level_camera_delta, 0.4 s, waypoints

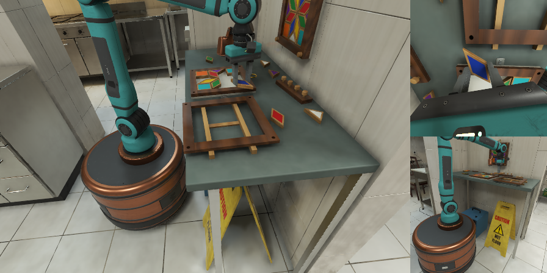R 112 306 691, 0 100 -1, -94 0 -34, 39. Camera 1232, -4 63 78, 100 6 0

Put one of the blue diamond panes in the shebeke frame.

R407500614501456501490
